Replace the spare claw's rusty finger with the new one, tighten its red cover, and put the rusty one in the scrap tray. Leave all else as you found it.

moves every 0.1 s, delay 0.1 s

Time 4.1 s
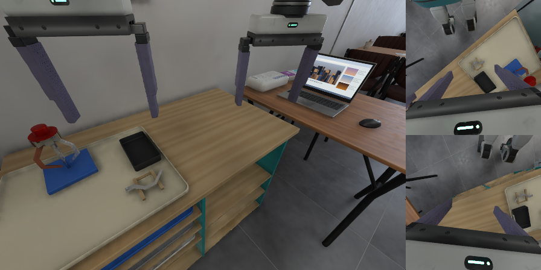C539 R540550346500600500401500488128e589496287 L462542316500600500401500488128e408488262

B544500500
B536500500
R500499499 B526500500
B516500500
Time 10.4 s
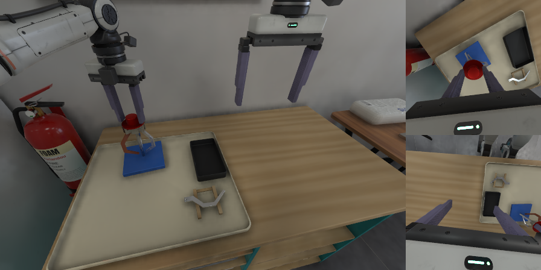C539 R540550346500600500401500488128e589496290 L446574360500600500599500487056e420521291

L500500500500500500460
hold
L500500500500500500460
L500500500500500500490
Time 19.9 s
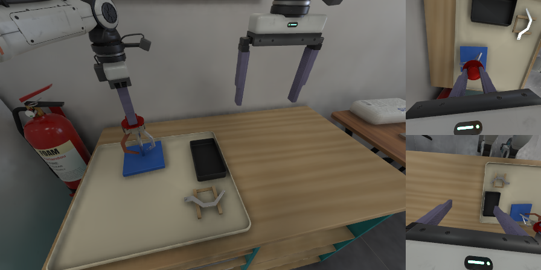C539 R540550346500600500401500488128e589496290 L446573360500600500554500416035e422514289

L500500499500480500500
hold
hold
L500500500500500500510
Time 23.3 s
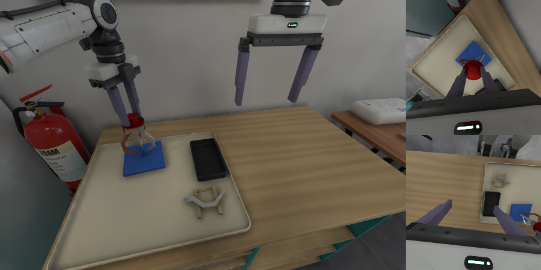C539 R540550346500600500401500488128e589496290 L446573360500600500554500584043e421519291

L500500500501531500500
L500500500500510500500
hold
hold
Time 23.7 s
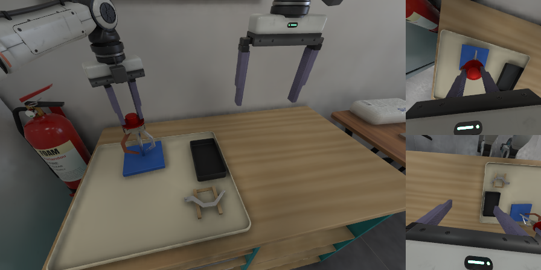C539 R540550346500600500401500488128e589496290 L446573360500600500581500558043e420520291

L500500500500500500460
L500500500500500500460
L500500500500500500460
L499500500500500501465
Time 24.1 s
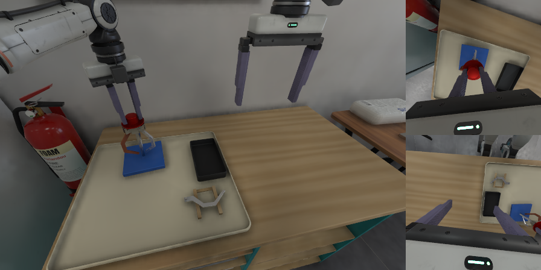C539 R540550346500600500401500488128e589496290 L446573360501600500581499558035e420520291

L499500500500496501500
L499500500500476500500
L499500500500456500500e500496499
L499500500500447500500
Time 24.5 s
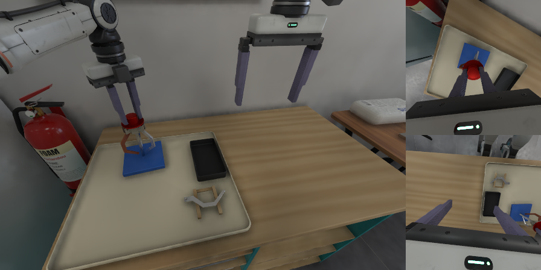C539 R540550346500600500401500488128e589496290 L446573360500600500557500582035e420519291

L499500500500445500500
L499500500499445500500
L499500500499445500500e503498500
L499500500500445500500
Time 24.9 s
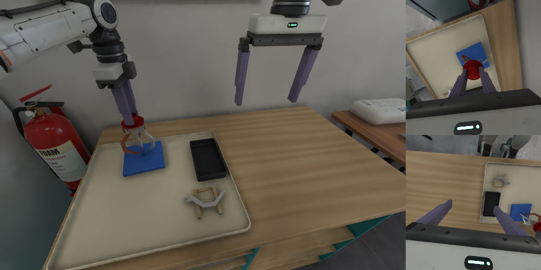C539 R540550346500600500401500488128e589496290 L446573361501600500487500599035e420519291

L499500500499445500500
L499500499499445500500e502496499
L499500499500445500500
L499500499499445500500
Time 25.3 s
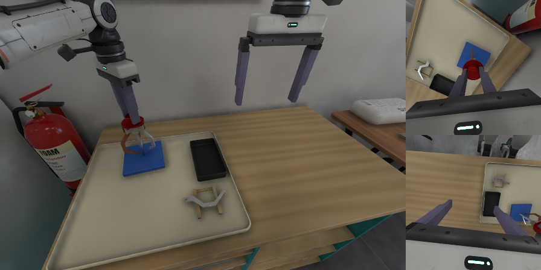C539 R540550346500600500401500488128e589496290 L446573361501600501412500547035e420517290

L499500499499445500500
L499500499499445500500e502496499
L499500499499445500500
L500500499499445500500
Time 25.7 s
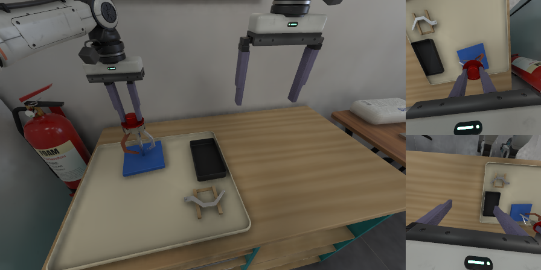C539 R540550346500600500401500488128e589496290 L446573361500600500406500465035e421516290

L500500499500445500500
L500500499500446500500e500495499
L500500499500446500500
L500500499500445500500
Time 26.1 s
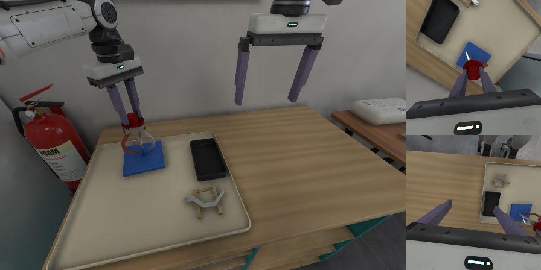C539 R540550346500600500401500488128e589496290 L446573361500600500453500411035e421516290

L500500500499445499500
L500500500500445499500e501496499
L500500500500445500500
L500500500500445500500
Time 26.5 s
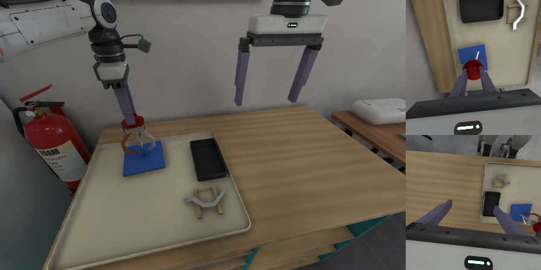C539 R540550346500600500401500488128e589496290 L446573361500600500535500406035e422515290

L500500500500449500500e502496499
L500500500500469500500
L500500500500489500500
hold
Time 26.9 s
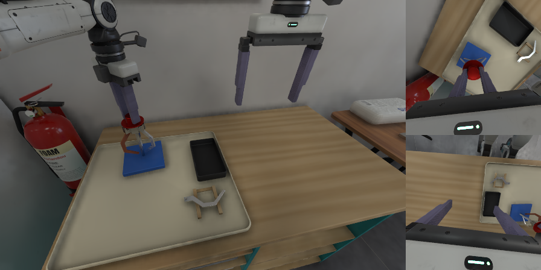C539 R540550346500600500401500488128e589496290 L446573360500600500582500442035e422513289

hold
L500500500500501500510
L500500500500501500508
hold
hold
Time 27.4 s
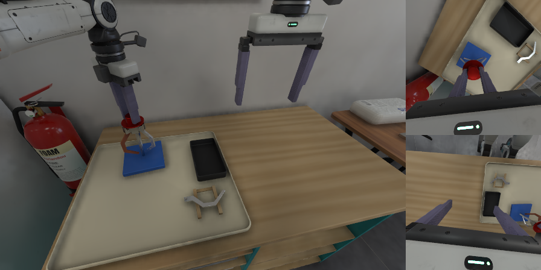C539 R540550346500600500401500488128e589496290 L446573360500600500582500442035e422513289

L500500500500504500500
L500500500500523500500
L500500500500543500500
L500500500500553500500e500502501
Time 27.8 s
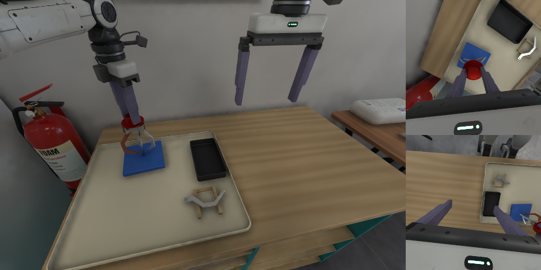C539 R540550346500600500401500488128e589496290 L446573360500600500572500430043e422513289

L500500500500555500500
L500499500500555500500
L499500500500554500500
L500501500500554500500e500501500
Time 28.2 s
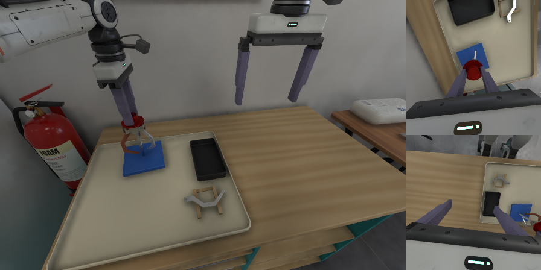C539 R540550346500600500401500488128e589496290 L446573360500600500497500400043e422515290

L500500500500555501500
L500499500500555501500
L500500500500555500500
L500500500500555500500e498501500
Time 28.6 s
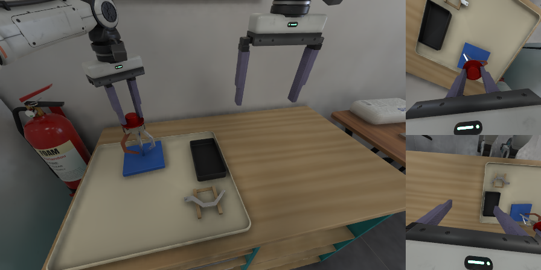C539 R540550346500600500401500488128e589496290 L446573361500600500424500435043e422516290

L500500500500554500500
L500500500500554500500
L500501500500555500500e500501500
L500500500500555500500
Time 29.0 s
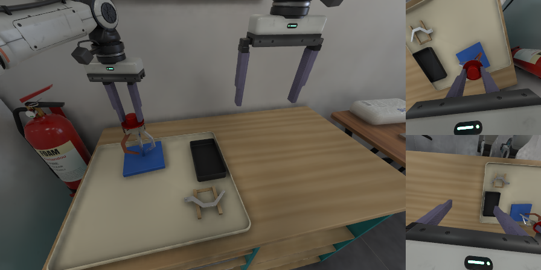C539 R540550346500600500401500488128e589496290 L446573361500600500401500513043e421518291

L500499500500555500500
L500500500500554500500
L500501500501554500500e499499501
L500501500501555500500
